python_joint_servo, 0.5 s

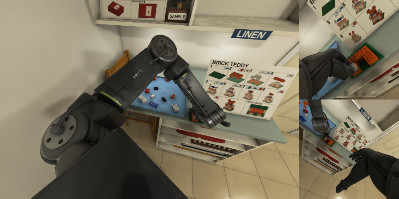R joints 4 98 29 142 101 -72 35, 351 -242 295, 0 0 -100, 92 39 0, 81, tips 13 -10 103, 18 89 104, 3 90 105, -11 90 102, -24 88 86. L joints 104 13 -127 106 59 -78 132, 512 59 47, 5 2 -100, -87 -49 -5, 2, tips 12 -31 104, 13 -53 105, 5 -38 53, -9 -35 47, -18 -35 43. Torso joints 632. Base. Head 43 49. Camera 109 52 540, 48 45 -75, 68 -73 0
right.servo_j([0.078, 1.718, 0.500, 2.472, 1.759, -1.255, 0.615])
right.gripper.move(0.081)
right.move_thumb(0.013, -0.010, 0.103)
right.move_index(0.018, 0.089, 0.104)
right.move_middle(0.003, 0.090, 0.105)
right.move_ring(-0.011, 0.090, 0.102)
right.move_little(-0.024, 0.088, 0.086)
left.servo_j([1.807, 0.223, -2.215, 1.846, 1.025, -1.353, 2.306])
left.gripper.move(0.002)
left.move_thumb(0.012, -0.031, 0.104)
left.move_index(0.013, -0.053, 0.105)
left.move_middle(0.005, -0.038, 0.053)
left.move_ring(-0.009, -0.035, 0.047)
left.move_little(-0.018, -0.035, 0.043)
torso.move(0.632)
base.move(0.000, 0.000, 0.000)
head.move(0.749, 0.849)

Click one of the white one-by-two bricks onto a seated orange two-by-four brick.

right.servo_j([0.069, 1.730, 0.499, 2.465, 1.760, -1.242, 0.612])
left.servo_j([1.785, 0.219, -2.225, 1.829, 1.009, -1.344, 2.308])
left.gripper.move(0.000)
left.move_thumb(0.017, -0.059, 0.089)
left.move_index(0.019, -0.024, 0.090)
left.move_ring(-0.009, -0.036, 0.047)
head.move(0.747, 0.849)
